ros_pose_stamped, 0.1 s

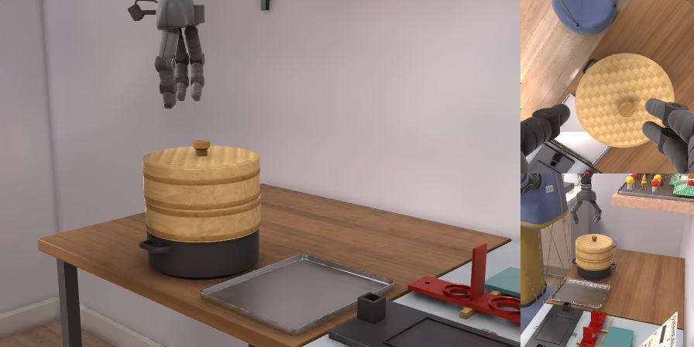R 535 -271 334, 1 0 -100, 74 67 0, 90, tips 0 -57 177, 15 56 178, -15 55 178. Base. Camera -120 -1376 471, 59 78 -22, 80 -60 -1
pose: {position: {x: 0.5348, y: -0.2709, z: 0.3339}, orientation: {x: 0.407, y: 0.913, z: 0.001, w: 0.003}}
gripper: {position: 0.0899}
thumb: {thumb_x: 0.0000, thumb_y: -0.0570, thumb_z: 0.1765}
index: {index_x: 0.0152, index_y: 0.0555, index_z: 0.1785}
middle: {middle_x: -0.0152, middle_y: 0.0553, middle_z: 0.1781}
base: {forward: 0.0000, left: 0.0000, turn_left: 0.000}

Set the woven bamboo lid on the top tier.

finished: true
